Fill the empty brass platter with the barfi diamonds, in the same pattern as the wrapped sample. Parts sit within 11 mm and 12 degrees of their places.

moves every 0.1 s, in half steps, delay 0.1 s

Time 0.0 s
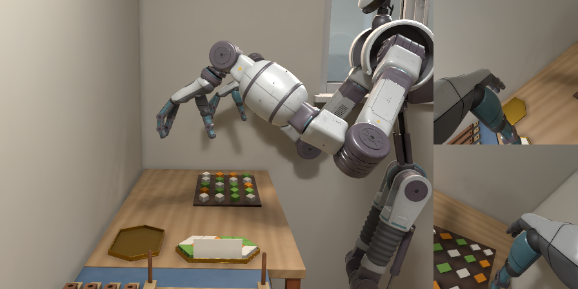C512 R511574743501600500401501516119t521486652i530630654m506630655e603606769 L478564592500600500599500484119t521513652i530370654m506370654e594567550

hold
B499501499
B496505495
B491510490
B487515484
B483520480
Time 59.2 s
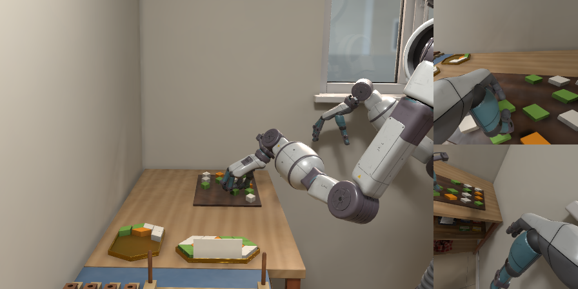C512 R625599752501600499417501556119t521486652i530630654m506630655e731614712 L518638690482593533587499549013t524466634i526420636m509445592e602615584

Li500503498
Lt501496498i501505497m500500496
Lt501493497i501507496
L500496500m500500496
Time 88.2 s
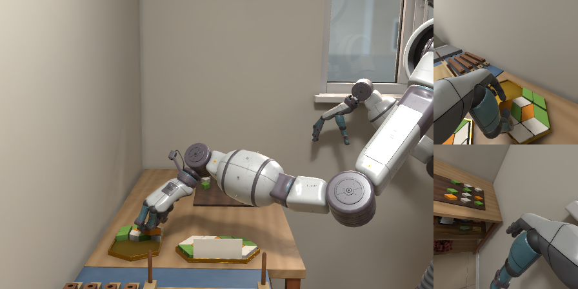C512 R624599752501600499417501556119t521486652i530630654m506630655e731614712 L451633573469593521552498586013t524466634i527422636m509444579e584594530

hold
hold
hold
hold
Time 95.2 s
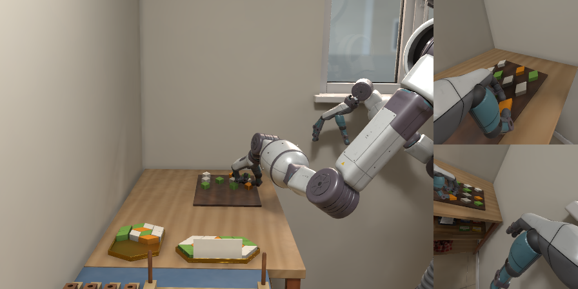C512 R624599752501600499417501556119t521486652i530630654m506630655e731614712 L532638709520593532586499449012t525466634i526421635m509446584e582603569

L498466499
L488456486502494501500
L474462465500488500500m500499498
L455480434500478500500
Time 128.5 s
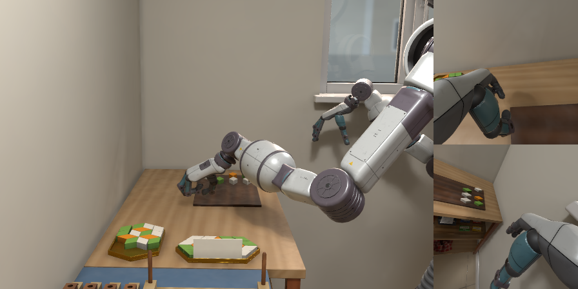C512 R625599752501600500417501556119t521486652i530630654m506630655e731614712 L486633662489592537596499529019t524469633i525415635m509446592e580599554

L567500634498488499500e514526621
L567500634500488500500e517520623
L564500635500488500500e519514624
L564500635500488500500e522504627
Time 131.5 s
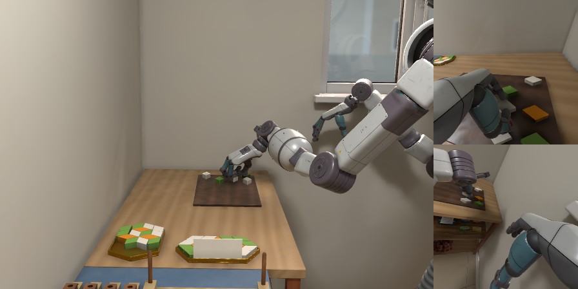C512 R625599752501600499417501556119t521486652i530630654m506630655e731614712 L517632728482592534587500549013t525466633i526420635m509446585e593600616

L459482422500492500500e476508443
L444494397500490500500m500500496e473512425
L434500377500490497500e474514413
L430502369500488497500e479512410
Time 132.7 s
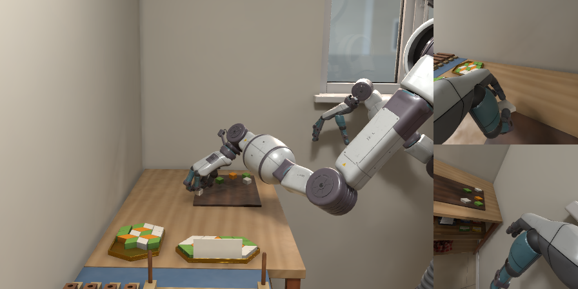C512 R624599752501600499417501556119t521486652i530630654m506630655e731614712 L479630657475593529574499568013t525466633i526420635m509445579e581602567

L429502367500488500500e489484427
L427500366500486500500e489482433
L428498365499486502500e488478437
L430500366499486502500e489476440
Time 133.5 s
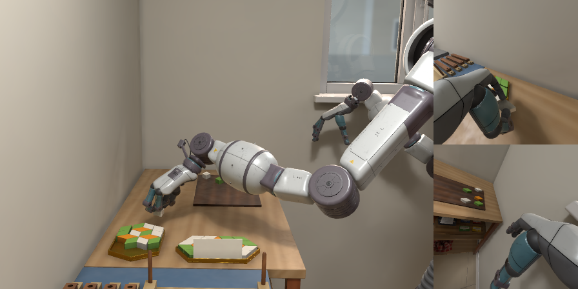C512 R624599752500600499417501556119t521486652i530630654m506630655e731614712 L450630602471593524561498579013t525466633i526420635m509445579e576592542

L430500369499486502500e480470467
L433498376499488502500e480468474
L443508394499490502500e482472484
L458522418499492502500
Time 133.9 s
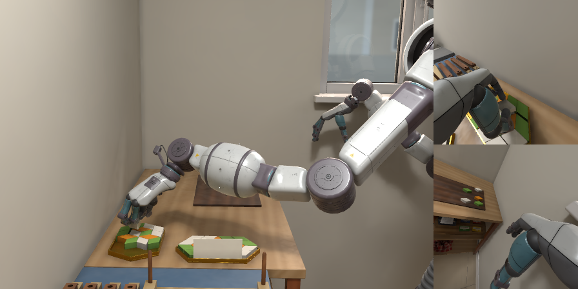C512 R624599752500600500417501556119t521486652i530630654m506630655e731614712 L435630575469593521554498584013t525466633i526420635m509445579e572586537

L476524450
L487510474499496502500
L496504492
hold
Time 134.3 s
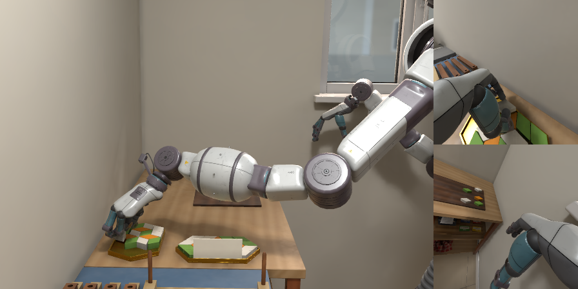C512 R624599752501600499417501556119t521486652i530630654m506630655e731614712 L430634565468593520551499586013t525466633i526420635m509445579e570585537

hold
hold
hold
L500504503500502500500
L500510503
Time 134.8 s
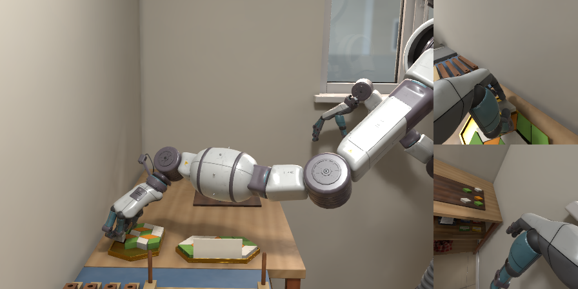C512 R624599752501600499417501556119t521486652i530630654m506630655e731614712 L430634566468593520551499586013t525466633i526420635m509445579e571585537

L500518500503502500500
L500522500
L500520503
L501512506
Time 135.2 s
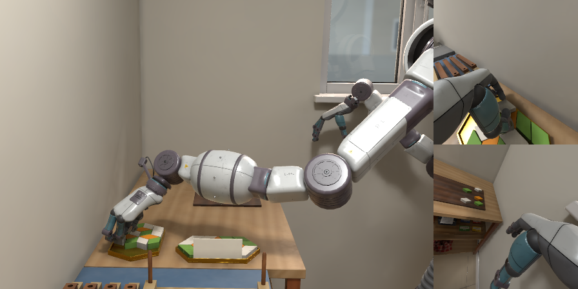C512 R624599752501600499417501556119t521486652i530630654m506630655e731614712 L431638566469592521552498586013t525466633i526420635m509445579e571586538

L502504504
hold
Lt500493497i502509496m500499500
hold
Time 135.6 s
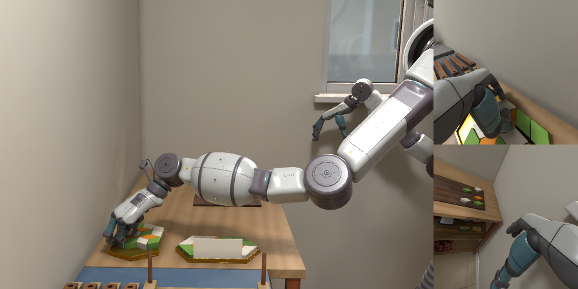C512 R625599752501600499417501556119t521486652i530630654m506630655e731614712 L431639567468592521552498586013t525466633i526420635m509445579e571586538

Lt499495498i501507497
L499502502t500498499i500502499
Lt500501500i499500500m500501500
L500502500i500499500
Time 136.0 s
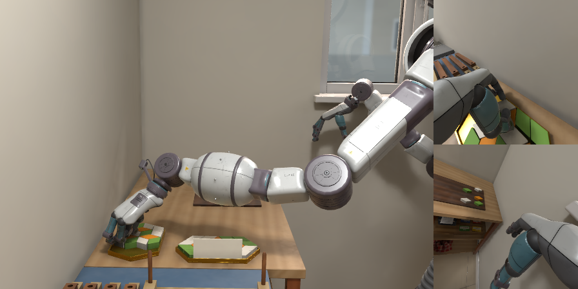C512 R625599752501600499417501556119t521486652i530630654m506630655e731614712 L431639567468592521552498586014t525466633i526420635m509444579e571586538

L500498500t500502500i500499500
L500486500i500498500
L502474504t500504500i499496500
L510468520500502500500t500502500i500496500m500501506
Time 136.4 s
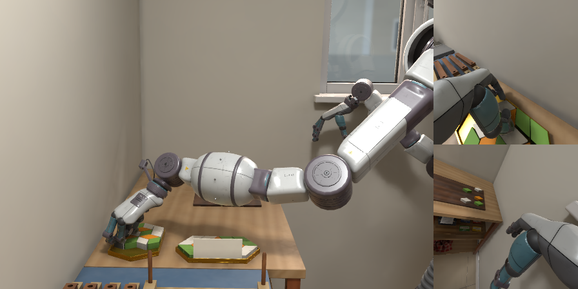C512 R624599752501600499417501556119t521486652i530630654m506630655e731614712 L431636567468592521552498586017t525468633i526417635m509445579e571586537

L519474543500504500500i500497500m500500507
L533486577500508500500m500499509e508514509
L544496603500510500500m500500508e511520519
L554500622498512499500m500500506e513526528
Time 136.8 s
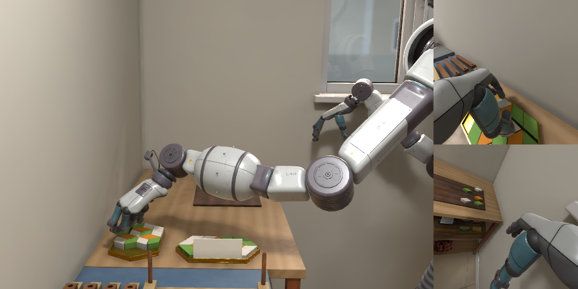C512 R625599752501600499417501556119t521486652i530630654m506630655e731614712 L436633578469592523555498584019t525469633i526414635m509445587e573588539

L558500630500512500500m500500504e513528538
L560500634500512500500e514528544
L558502633500512500500e512526550
L558502633501512498500e509524553
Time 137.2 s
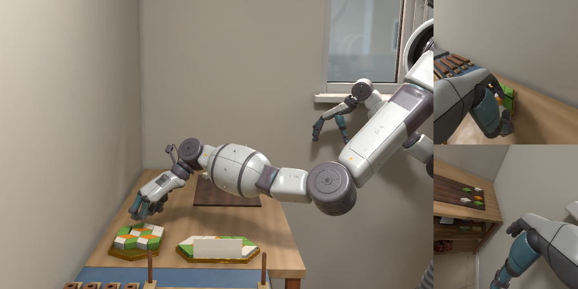C512 R625599752501600500417501556119t521486652i530630654m506630655e731614712 L449633608471592525562499578019t525469633i526414635m509445593e576594547

L557502634501514498500e508522557
L559500635500514500500e507518562
L560498634500512500500e508516565
L560498634500512500500e507514569
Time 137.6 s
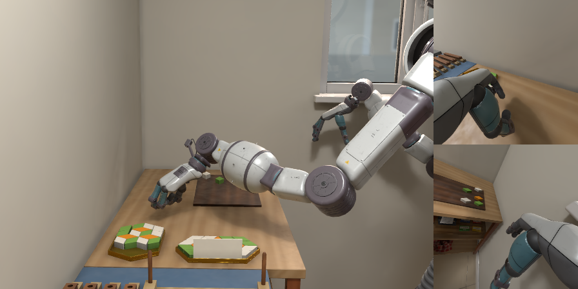C512 R624599752501600500417501556119t521486652i530630654m506630655e731614712 L461632635473592527569499572019t525469633i526414635m509445593e578598560

L560502634501514498500e507514572
L559502635501514498500e507512575
L558498633500512500500e508508577
L558500633500512500500e511504580
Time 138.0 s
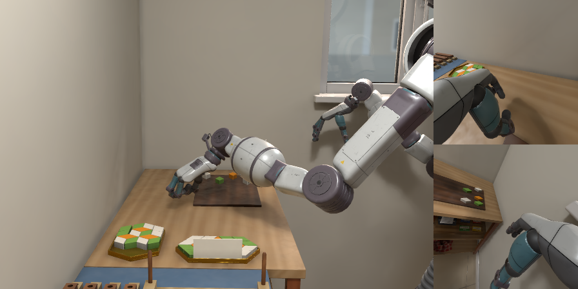C512 R624599752501600500417501556119t521486652i530630654m506630655e731614712 L474633662476593529575499566019t525469633i526414635m509445593e579600575

L558500633500512500500e511500583
L560500634500512500500e513498584
L560502634500514500500e514496585
L560500634500514500500e515492588
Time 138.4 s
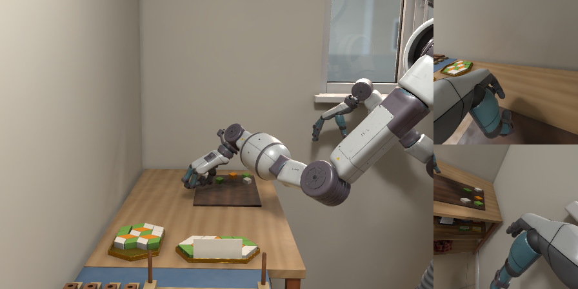C512 R625599752501600499417501556119t521486652i530630654m506630655e731614712 L485633686478593531580499560019t525469633i526414635m509445593e582600592

L558498633500512500500e516488589
L560500631500512500500e516484589
L556500626502512501500e517482585
L547506606503510500500e519482573
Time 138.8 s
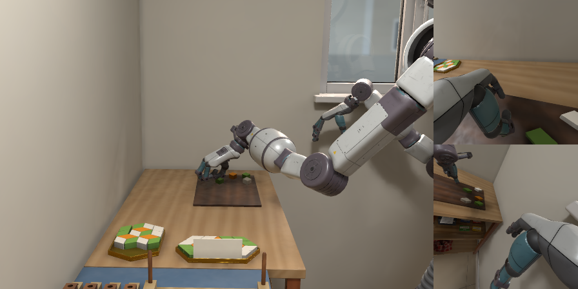C512 R625599752501600500417501556119t521486652i530630654m506630655e731614712 L497633713481593532585499553019t525469633i526414635m509445593e585597611

L536516580501508498500e518486558
L523516549e511492534
L510510526502502501500e506496518
L502506507
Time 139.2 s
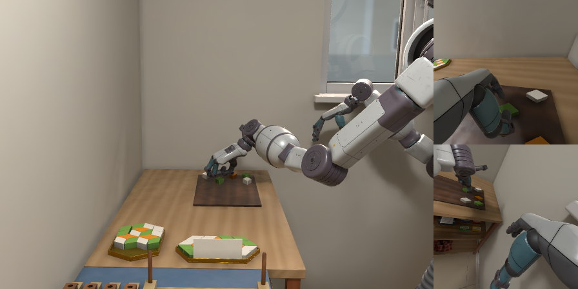C512 R625599752501600499417501556119t521486652i530630654m506630655e731614712 L504635728482593533587499549019t525469633i526414635m509445593e588594620

hold
hold
hold
hold
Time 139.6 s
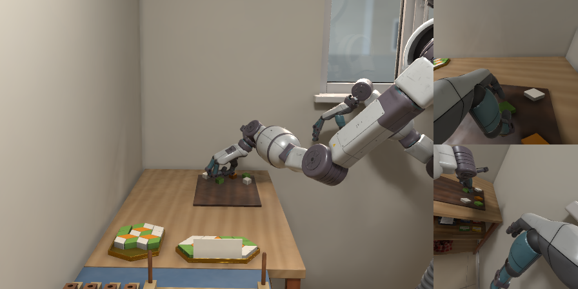C512 R625599752501600499417501556119t521486652i530630654m506630655e731614712 L504636729482592534587499549019t525469633i526414635m509445593e588595619

L500510500t500498500i500502500
L500518500t499495500i500505500
L500516500i500505500
L500504500500502500500i501505500
Li501505500
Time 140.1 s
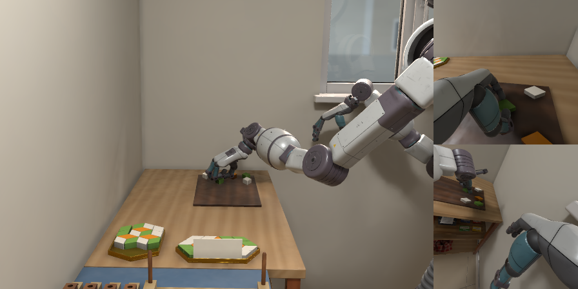C512 R624599752501600499417501556119t521486652i530630654m506630655e731614712 L504638729482592534587499548013t524465633i526419636m509445593e588595619

Lt500501499i500502499
Lt501498498i500504497m500500497
Lt501494497i501506496m500501496
L499498502
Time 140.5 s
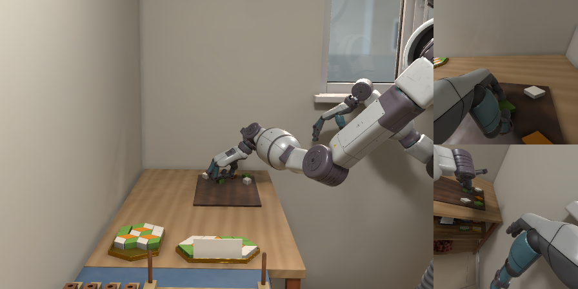C512 R624599752501600499417501556119t521486652i530630654m506630655e731614712 L504638729483592534588499548013t524466633i526420635m509445591e588595619

L500482500t500493497i501508497m500500496
L500464497m500500496
L495456478m500500496
L487466452500504500500m500500496
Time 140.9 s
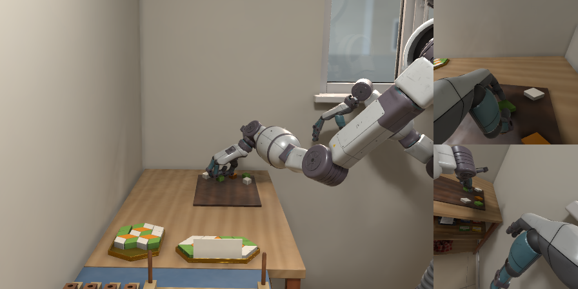C512 R624599752501600499417501556119t521486652i530630654m506630655e731614712 L504633728482592534588499548012t524465633i526421635m509446586e587595618

L476484417498506499500e478520419
L467494390500510500500m500500496
L460500369500512500500
L458502360500512500500m500499497e484522365
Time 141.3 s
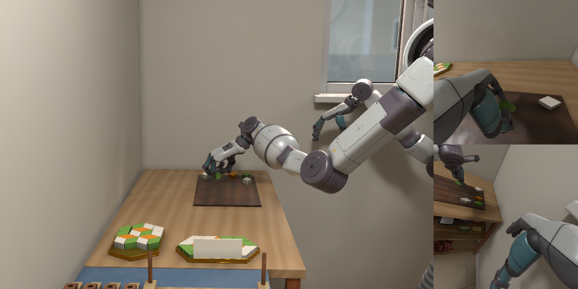C512 R624599752500600499417501556119t521486652i530630654m506630655e731615712 L499630711484592535590499543012t524465633i526421635m509446581e584600598

L457498357500512500500e484512362
L457498357501512498500e485504361
L460502357500512497500e491498363
L459502355498512499500e494490365
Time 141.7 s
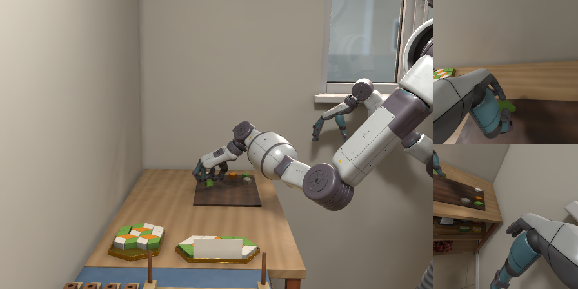C512 R625599752500600499417501556119t521486652i530630654m506630655e731615712 L490630682487592536593499536012t524465633i526420635m509445579e581602570

L457500357500512500500e496482367
L459502355500512500500e500474368
L459500355500512500500e502468372
L457496357500514500500e504460376
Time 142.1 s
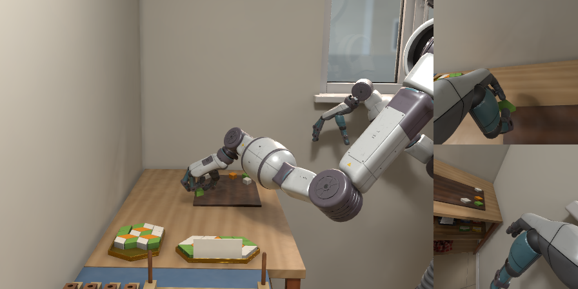C512 R624599752500600499417501556119t521486652i530630654m506630655e731614712 L481630649490593537596500526012t524465633i526420635m509445579e581597543

L457502357501514498500e506454380
L457502357501512498500e506448385
L457500357500510500500e507442391
L460502357500512500500
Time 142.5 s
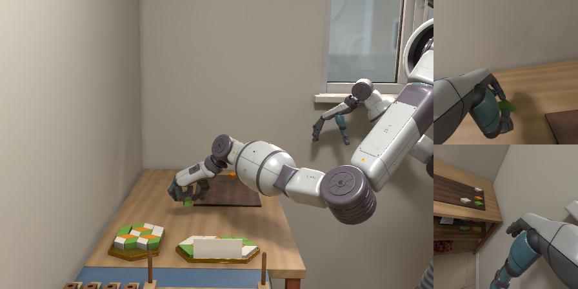C512 R624599752500600499417501556119t521486652i530630654m506630655e731614712 L473630624493593537598500519012t524465633i526420635m509445579e582587520

L460500357500512500500
L459498355500512500500
L457500357500512500500
L459500358501512498500
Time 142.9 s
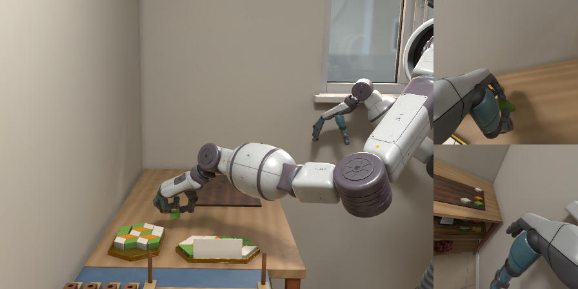C512 R625599752500600499417501556119t521486652i530630654m506630655e731614712 L465630594496593537599500510012t524465633i526420635m509445579e584573501

L459500361501512498500
L461502365500510500500
L466512384499508502500
L475522412500506500500
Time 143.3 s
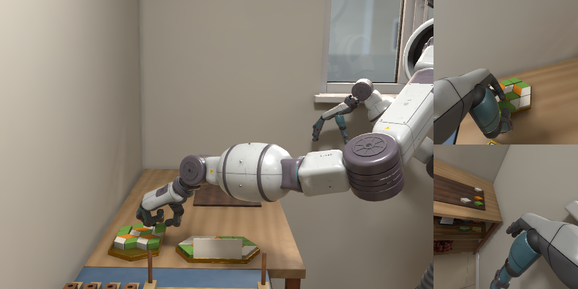C512 R624599752500600499417501556119t521486652i530630654m506630655e731614712 L457630567499593538600500502012t524465633i526420635m509445579e584561492

L485522448500504500500e497490495
L491512473e497492498
hold
hold
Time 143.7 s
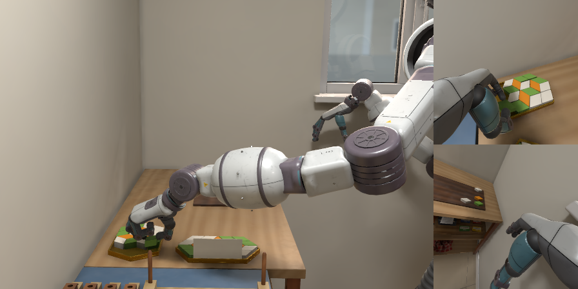C512 R624599752500600500417501556119t521486652i530630654m506630655e731614712 L454634557500593538600500499012t524465633i526420635m509445579e584560491

hold
L500502500
hold
hold
hold
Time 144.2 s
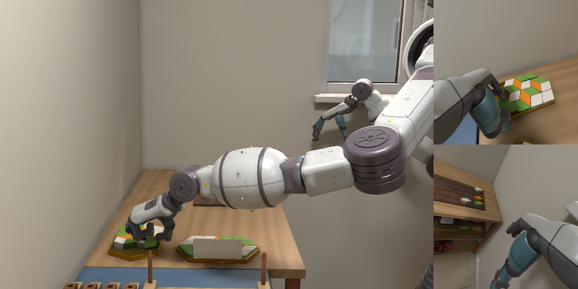C512 R624599752501600499417501556119t521486652i530630654m506630655e731614712 L454634557500593537600500499012t524465633i526420635m509445579e584560491

hold
L498504499500502500500
L498510499
L498522499500502500500
L500528500
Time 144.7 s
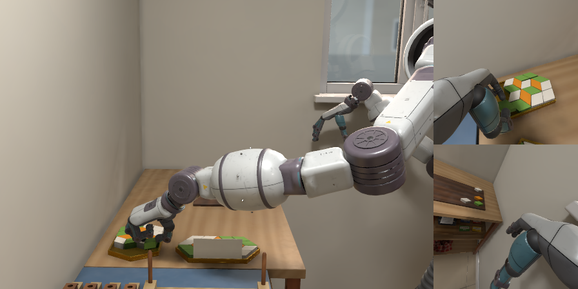C512 R624599752501600499417501556119t521486652i530630654m506630655e731614712 L454637556501593537600500498012t524465633i526420635m509445579e583561492

L503526500
L504514498
hold
hold
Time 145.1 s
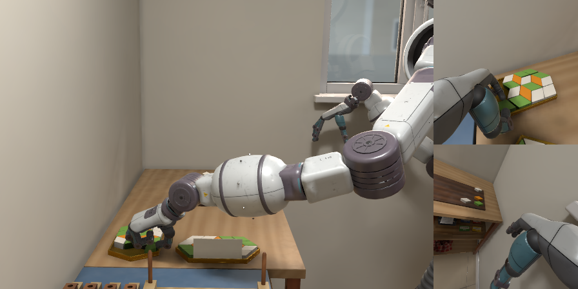C512 R624599752501600499417501556119t521486652i530630654m506630655e731614712 L454640556501593537600500498012t524465633i526420635m509445579e584563493

L502502501
hold
hold
hold
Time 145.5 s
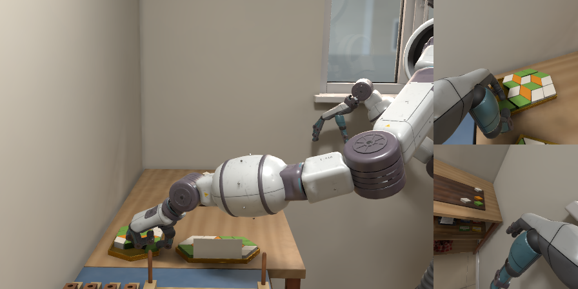C512 R625599752501600499417501556119t521486652i530630654m506630655e731614712 L455640556501593537600500498012t524465633i526420635m509445579e584563493

L500502500t501497499i501504499
Lt500501500i500501500
Li500499500
L500498500
L500486500t500501500i500498500
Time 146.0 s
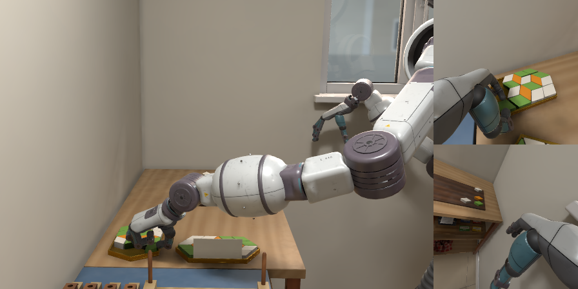C512 R625599752501600499417501556119t521486652i530630654m506630655e731614712 L455640556501593537600500498013t524466633i526420635m509445579e584563493

L500472503t500502500i500498500
L507464523500502500500t500504500i499495500m500501504
L516464551500504500500t500503500m500500507
L526476584500508500500m500500507
